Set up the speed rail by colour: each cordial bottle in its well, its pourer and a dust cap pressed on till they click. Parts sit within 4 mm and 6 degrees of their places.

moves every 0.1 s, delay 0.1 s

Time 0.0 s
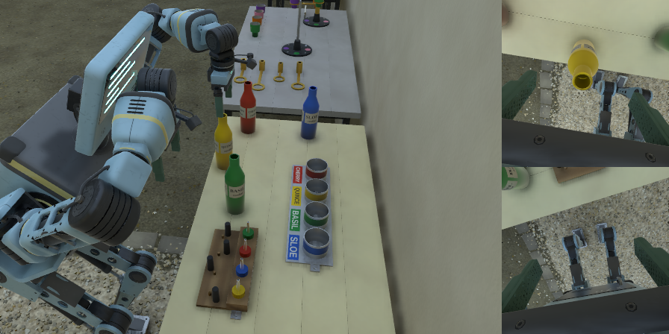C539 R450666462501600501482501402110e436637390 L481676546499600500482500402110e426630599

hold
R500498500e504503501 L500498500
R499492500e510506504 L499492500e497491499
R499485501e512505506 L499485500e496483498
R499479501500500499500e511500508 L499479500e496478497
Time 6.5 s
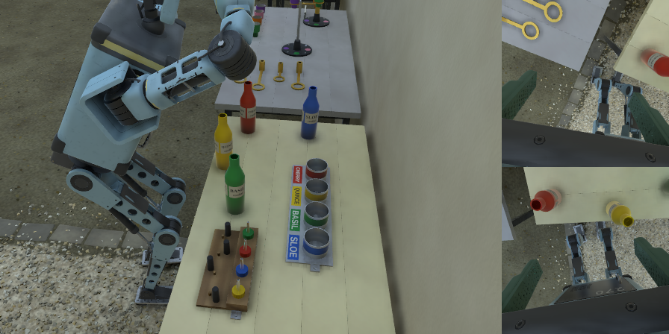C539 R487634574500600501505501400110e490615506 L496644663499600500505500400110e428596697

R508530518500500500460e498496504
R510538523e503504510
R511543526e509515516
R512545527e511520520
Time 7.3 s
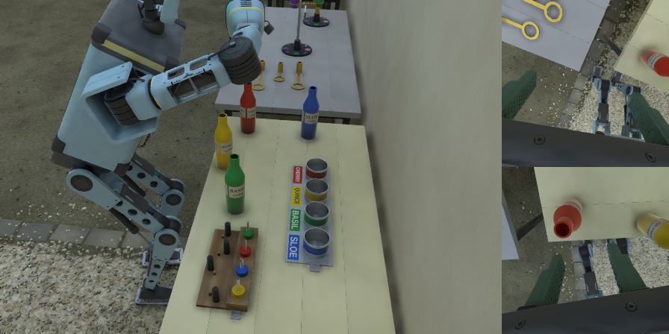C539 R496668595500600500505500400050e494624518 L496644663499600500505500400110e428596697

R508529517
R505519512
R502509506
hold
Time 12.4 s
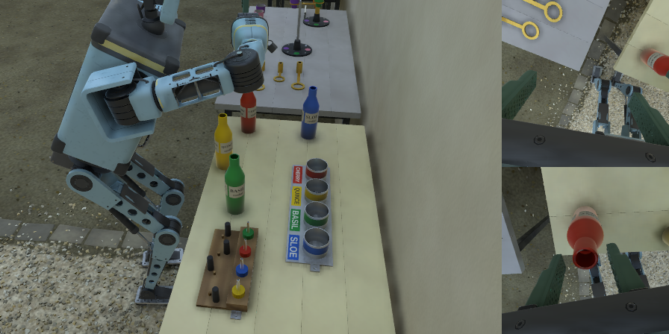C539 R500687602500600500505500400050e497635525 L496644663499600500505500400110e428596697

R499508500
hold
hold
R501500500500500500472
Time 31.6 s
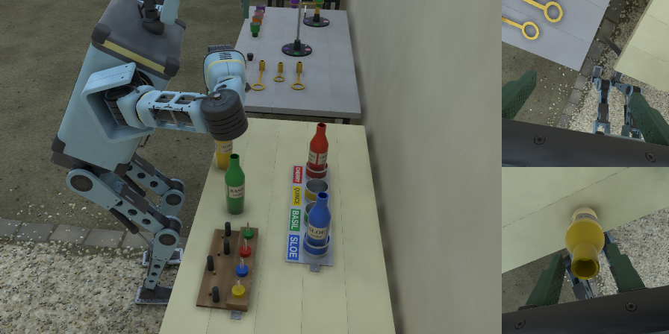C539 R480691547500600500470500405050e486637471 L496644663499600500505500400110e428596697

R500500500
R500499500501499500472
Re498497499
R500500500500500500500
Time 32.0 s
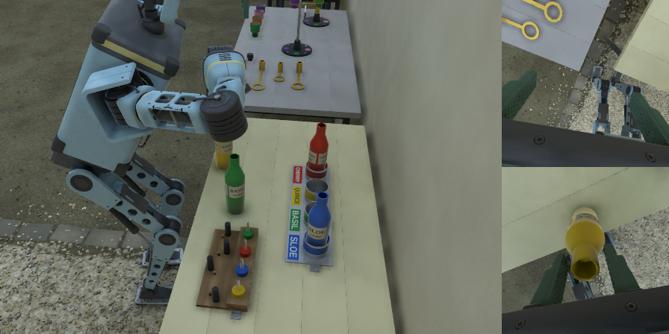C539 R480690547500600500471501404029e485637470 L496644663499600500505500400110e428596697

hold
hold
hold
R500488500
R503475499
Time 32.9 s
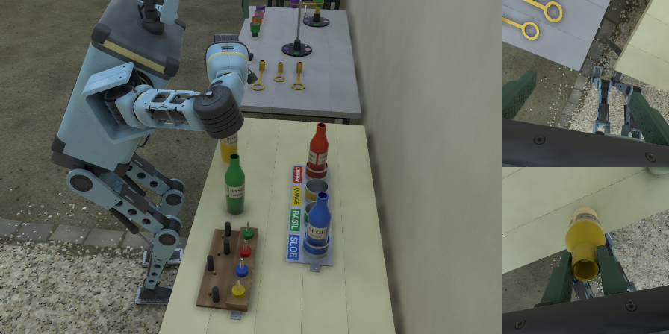C539 R488678542500600500471500404028e481633465 L496644663499600500505500400110e428596697

R547488474e493505489
R547491474e496504494
R548492473e497503495
R548494473e500503499
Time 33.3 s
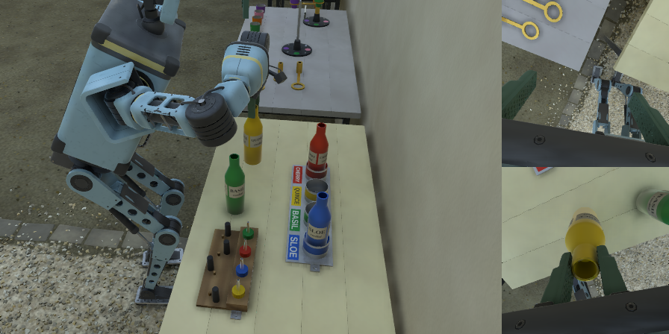C539 R509673531500600501471500404028e478635461 L496644663499600500505500400110e428596697

R548496473e503502503
R549497474
R549498474
R548501474
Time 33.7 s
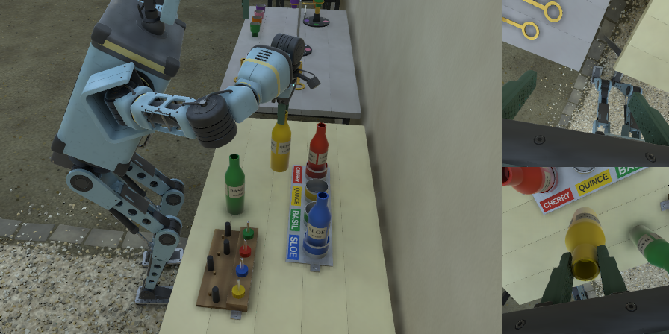C539 R530671518500600501471501404028e480636464 L496644663499600500505500400110e428596697

R545503475
R541504477
R531505483499500499500
R521504489
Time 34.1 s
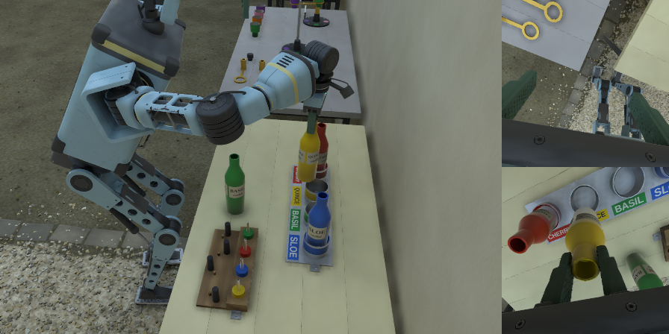C539 R548672507500600501471501404028e485637470 L496644663499600500505500400110e428596697

R511502495
hold
hold
hold
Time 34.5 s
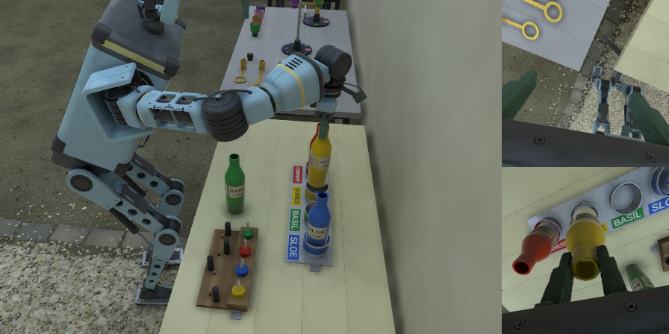C539 R552673505500600500471500404028e486637471 L496644663499600500505500400110e428596697

R500507500
R501514501
R501521501
R500525500e500509496
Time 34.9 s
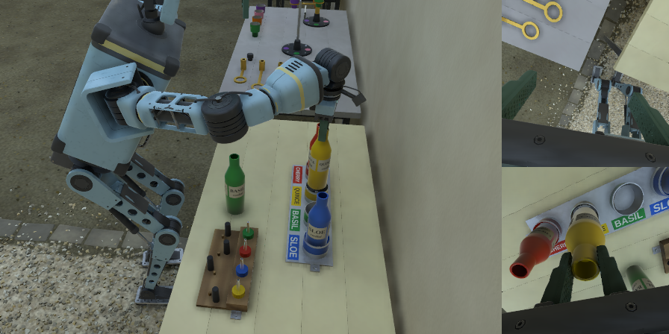C539 R553677506501600500471500404028e486640470 L496644663499600500505500400110e428596697

R499525500e499509495
R499521500e499508496
R500516500e501506499
R500509501
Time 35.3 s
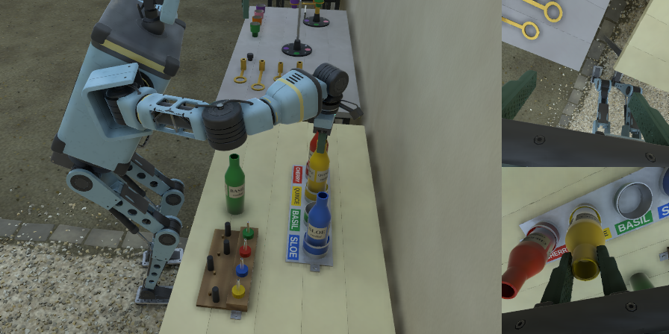C539 R553687506501600500471500404028e486644469 L496644663499600500505500400110e428596697

R500504501
hold
hold
hold
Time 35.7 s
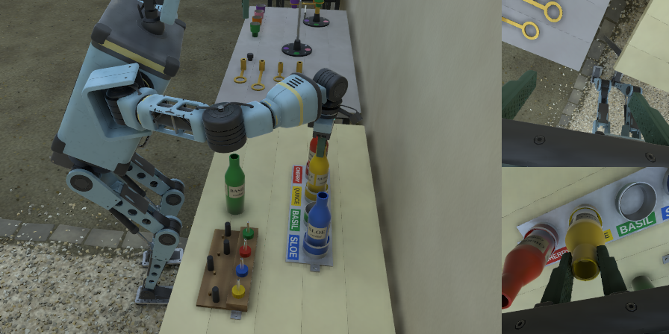C539 R553689506501600500471500404028e486644469 L496644663499600500505500400110e428596697

R500501500500500500522
hold
hold
hold
hold
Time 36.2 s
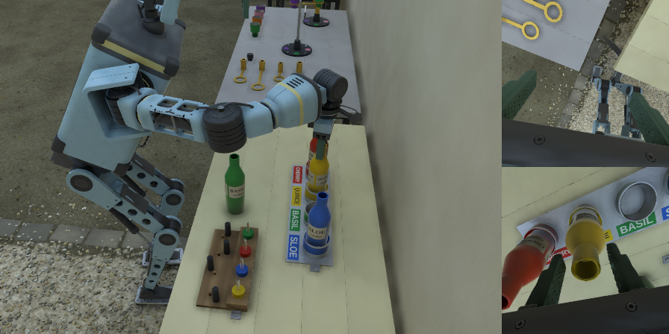C539 R553689506501600500471500404050e486644469 L496644663499600500505500400110e428596697

hold
hold
R500482500
R497467499
R484467497
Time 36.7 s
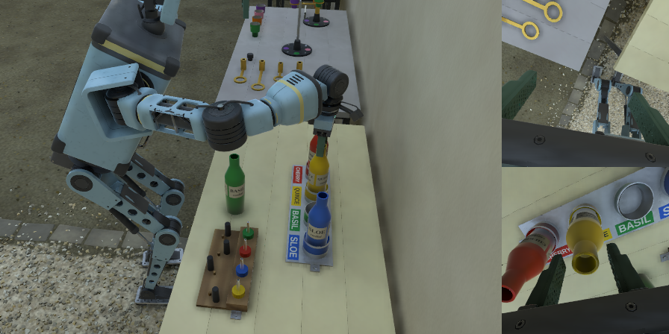C539 R552682506501600500471501404050e485641469 L496644663499600500505500400110e428596697

R470478494
R460488491
R454494490
R451498490e470502468
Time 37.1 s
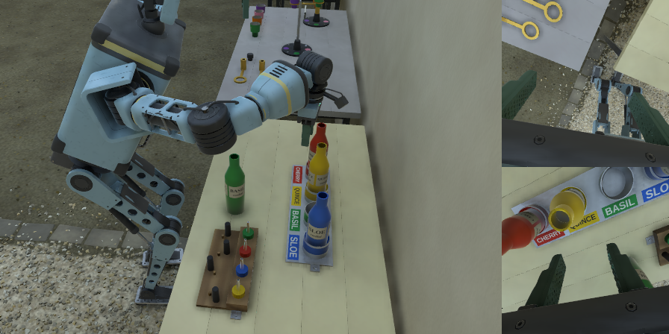C539 R536675502501600500471500404050e476640457 L496644663499600500505500400110e428596697

R451500491e468501470
R451502491
R451504491
R451504490
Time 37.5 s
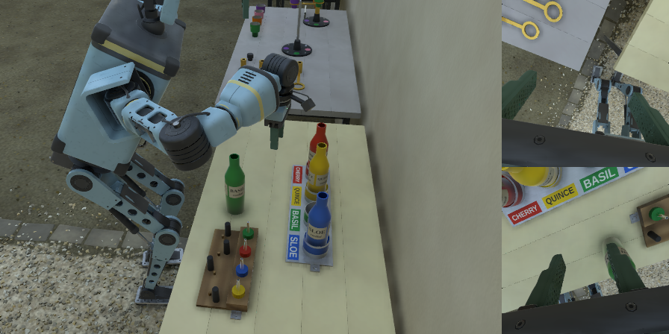C539 R514676498502600500471500404050e462641445 L496644663499600500505500400110e428596697

R452505490
R456506492
R461507493
R471506494
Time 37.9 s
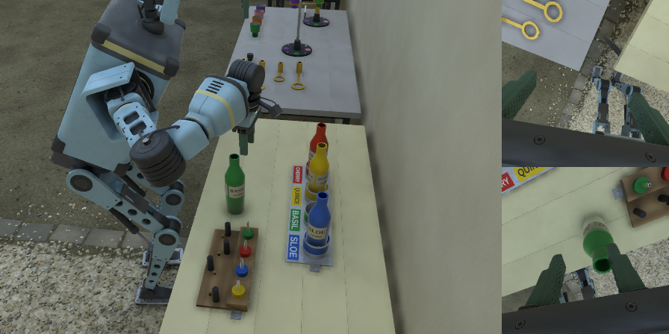C539 R497678495502600500471500404050e451645439 L496644663499600500505500400110e428596697

R481505496501500502500
R491503499
R498501500
R500500500
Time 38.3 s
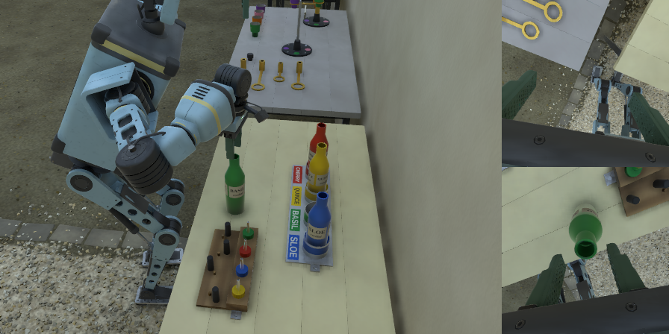C539 R490680494500600500471500404050e444647436 L496644663499600500505500400110e428596697

hold
R500502500
R500513500
R500524499
R500524499
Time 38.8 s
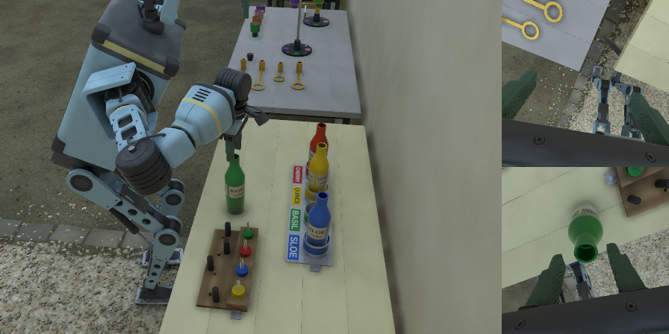C539 R490685494500600500471500404050e443649435 L496644663499600500505500400110e428596697

R500517500
R500508500
R500502500
hold
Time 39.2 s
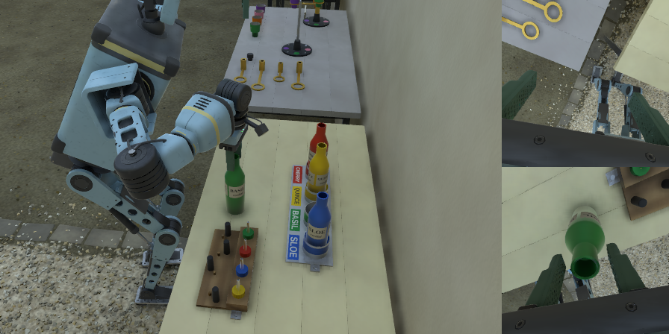C539 R490690493500600500471500404050e442650435 L496644663499600500505500400110e428596697

R500500500500500500472
hold
hold
hold
hold
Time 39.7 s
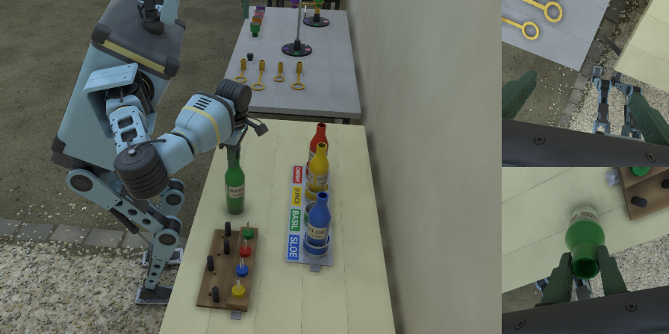C539 R490690493500600500471500404028e442650435 L496644663499600500505500400110e428596697

hold
R500488500
R502475500e503489503
R513471497e510487505
R527473494
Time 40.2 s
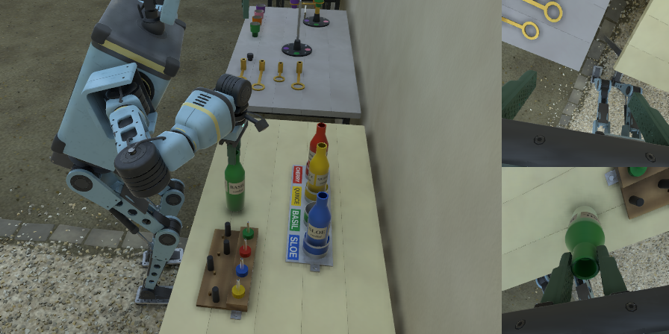C539 R491683493500600501471501404028e444646436 L496644663499600500505500400110e428596697

R537479491
R543484490
R546488489
R547490489
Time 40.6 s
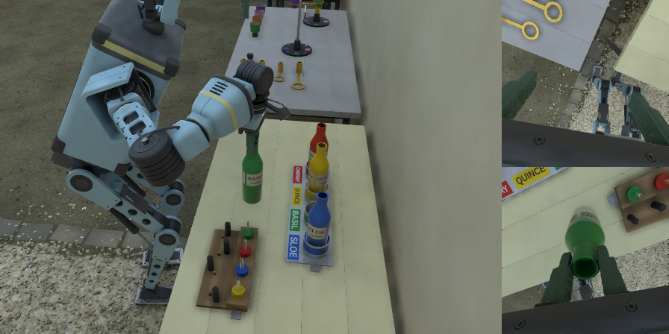C539 R508674489499600501471501404028e455643441 L496644663499600500505500400110e428596697

R547492489
R547494489e525491518
R547497489e525490520
R547499489499500499500
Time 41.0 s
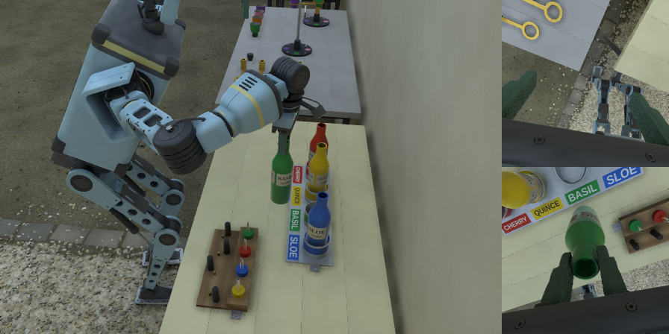C539 R528671484499600501471501404028e466639449 L496644663499600500505500400110e428596697

R543503489
R537504491
R528505493
R518504495
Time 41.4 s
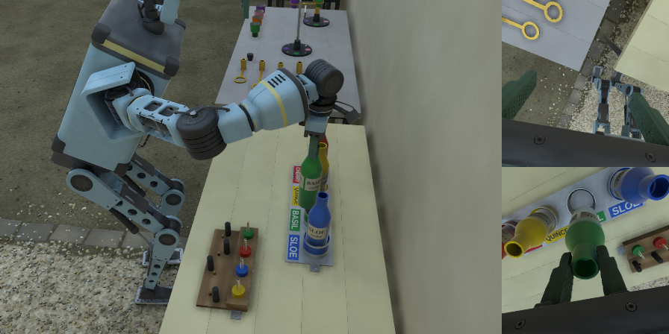C539 R546672480499600501471501404028e476639458 L496644663499600500505500400110e428596697

R509502498
hold
hold
hold
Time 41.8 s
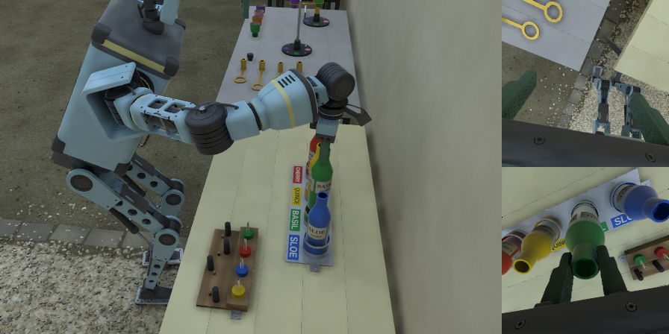C539 R549673479500600501471500404028e478639460 L496644663499600500505500400110e428596697

R500507500
R500514500
R500521500
R499525500
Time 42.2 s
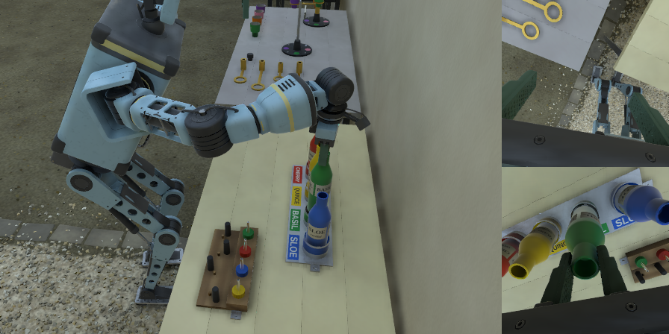C539 R549678479500600500471500404028e477641459 L496644663499600500505500400110e428596697

R499525500
R500521500
R500515500
R500510500
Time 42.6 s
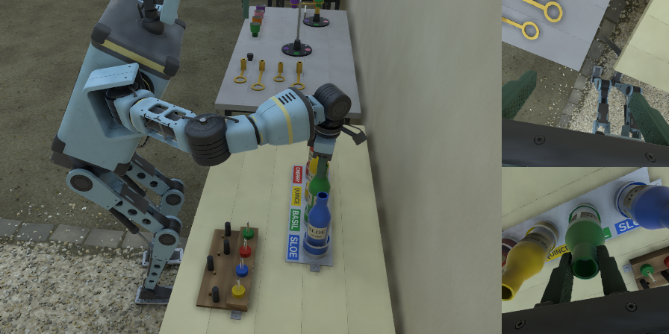C539 R549687479500600500471500404028e477645457 L496644663499600500505500400110e428596697

hold
hold
hold
R500501500500500501522
hold
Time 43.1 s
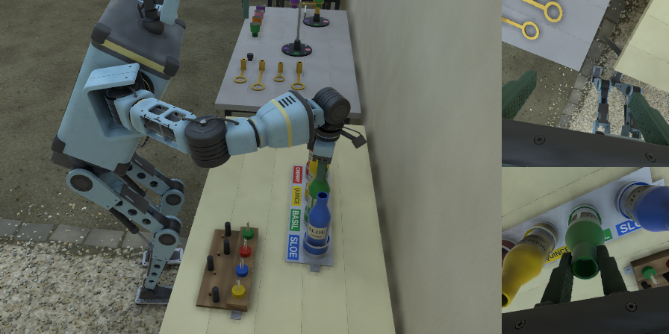C539 R549689479500600501471500404028e476646457 L496644663499600500505500400110e428596697

hold
R499501500
R499501500500500500500
hold
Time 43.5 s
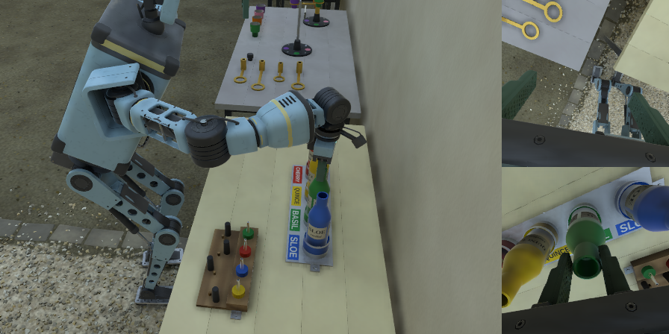C539 R549689479500600500471500404046e476646457 L496644663499600500505500400110e428596697

hold
hold
hold
hold
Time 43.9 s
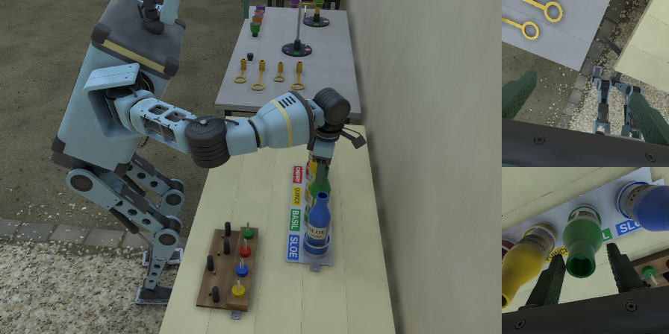C539 R549689479500600500471500404050e476646457 L496644663499600500505500400110e428596697

hold
hold
R500483500
R499468498500500500496
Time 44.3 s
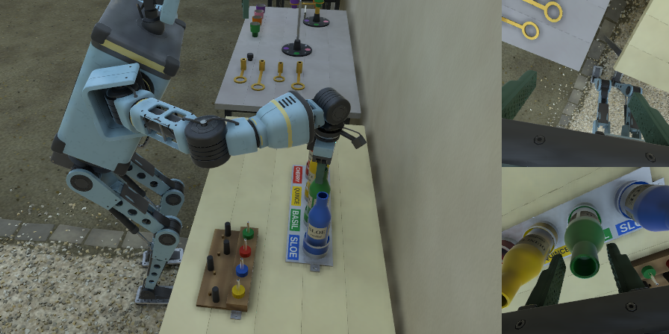C539 R549688479499600500471500404050e476646457 L496644663499600500505500400110e428596697

R491466491500501500500
R481474483500502500500
R473488473500503500500e475496477
R467501468500503500500e466502471
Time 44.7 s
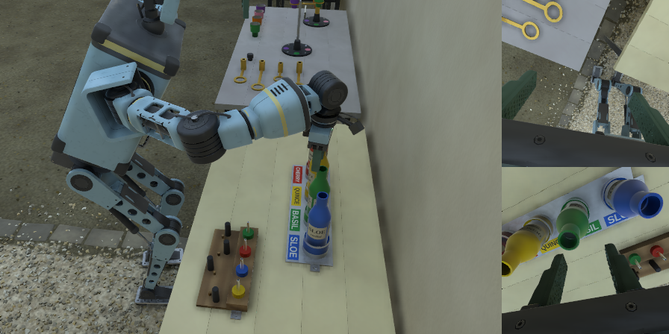C539 R543675474500600500469500405046e473641455 L496644663499600500505500400110e428596697

R466510467500503500500
R466515468
R467520469500502501500
R468522469500503500500
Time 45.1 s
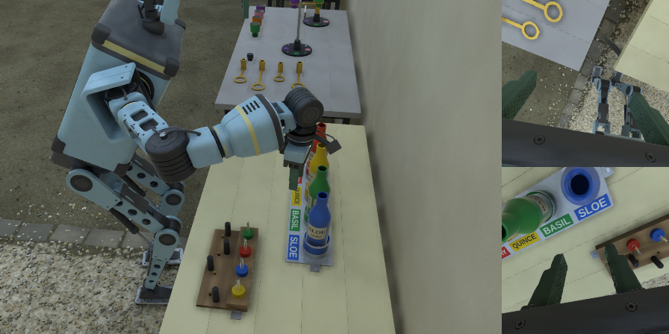C539 R526681458500600500465500406046e454646440 L496644663499600500505500400110e428596697

R469524470500503500500
R469526471
R470527471500502500500
R471528472500503500500
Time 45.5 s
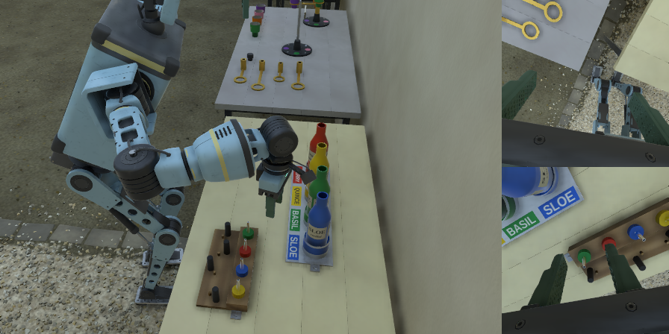C539 R513693444501600500461500408046e437652433 L496644663499600500505500400110e428596697

R472530473500503500500
R473530474500502500500
R475528476500502500500
R478525480500503500500
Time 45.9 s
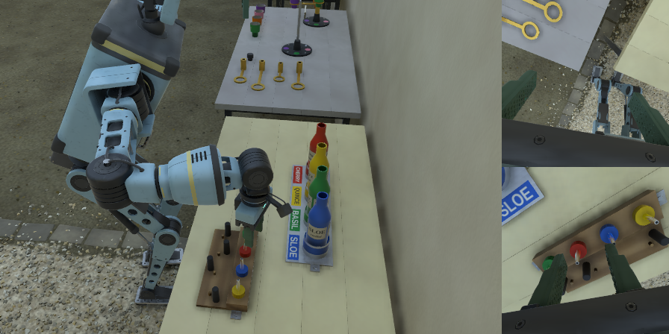C539 R501706433501600500458500409046e424655431 L496644663499600500505500400110e428596697

R484519485500503500500
R490513490500502500500
R495507495
hold
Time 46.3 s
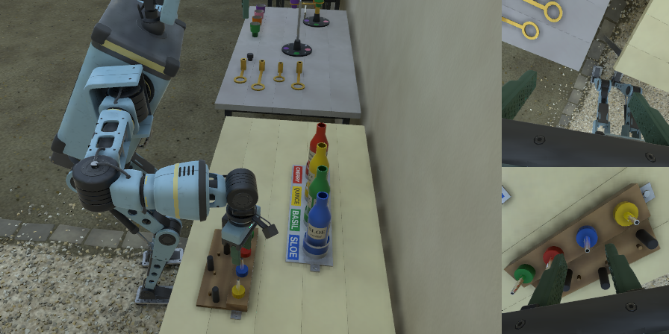C539 R496712428501600500455500411046e418655431 L496644663499600500505500400110e428596697

hold
hold
R501518499
R502536498
R501535499
